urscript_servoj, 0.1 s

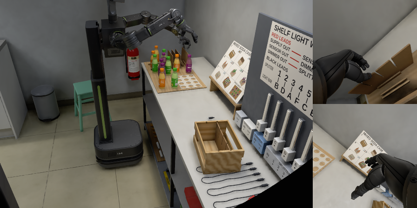R joints 153 72 -128 90 98 -78 14, 499 -443 1251, 0 0 -100, 100 -1 0, 81, tips 13 -10 103, 18 89 104, 3 90 105, -11 90 102, -24 88 86. L joints 96 31 -115 66 76 -43 48, 699 212 964, 0 0 -100, -100 -1 0, 14, tips 13 -26 105, 19 -53 105, 6 -53 105, -8 -34 55, -18 -33 50. Torso joints 749. Base. Camera -13 -2038 1806, 16 84 -52, 98 -19 -1
servoj([2.6777, 1.2624, -2.2263, 1.5662, 1.7073, -1.3596, 0.2519]) # right
rq_move(0) # right
set_thumb([0.013, -0.010, 0.103]) # right
set_index([0.018, 0.089, 0.104]) # right
set_middle([0.003, 0.090, 0.105]) # right
set_ring([-0.011, 0.090, 0.102]) # right
set_little([-0.024, 0.088, 0.086]) # right
servoj([1.6701, 0.5456, -2.0061, 1.1523, 1.3249, -0.7473, 0.8307]) # left
rq_move(209) # left
set_thumb([0.013, -0.026, 0.105]) # left
set_index([0.019, -0.053, 0.105]) # left
set_middle([0.006, -0.053, 0.105]) # left
set_ring([-0.008, -0.034, 0.055]) # left
set_little([-0.018, -0.033, 0.050]) # left
set_torso([0.749])
set_base([0.000, 0.000, 0.0000])

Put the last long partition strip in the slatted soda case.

servoj([1.6625, 0.5459, -2.0123, 1.1500, 1.3182, -0.7387, 0.8401]) # left
rq_move(208) # left
set_ring([-0.009, -0.034, 0.055]) # left
set_little([-0.018, -0.033, 0.051]) # left
set_base([0.000, 0.000, 0.0002])
